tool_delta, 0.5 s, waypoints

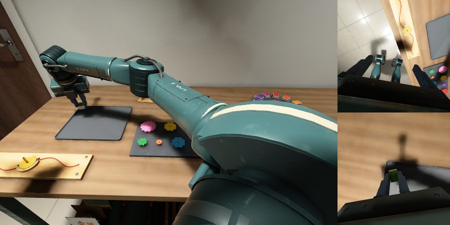R -363 346 524, -11 95 28, 95 1 33, 21. L -352 172 164, 0 100 0, 59 0 81, 110. Base. Head -54 37. Camera 397, 0 60 80, 100 0 0

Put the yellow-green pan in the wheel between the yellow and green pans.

R447687463499499503496 L500500500 B500500500
